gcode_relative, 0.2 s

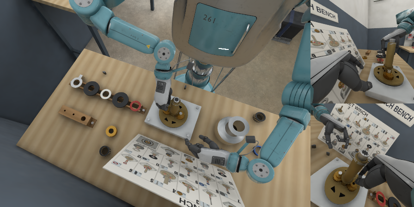R 425 -83 119, 0 20 -98, 100 0 0, 2, tips 15 35 125, 16 59 125, 6 45 65. L 510 65 100, -46 -58 -67, -59 76 -26, 31, tips 15 -15 124, 15 -78 125, 6 -44 74. Base. Camera 643 -20 725, -32 -17 -93, -39 92 -4

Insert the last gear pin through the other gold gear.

T1 G91 G1 X-0.7 Y0.8 Z-5.5 A0.0 B0.0 C0.0 S0.0
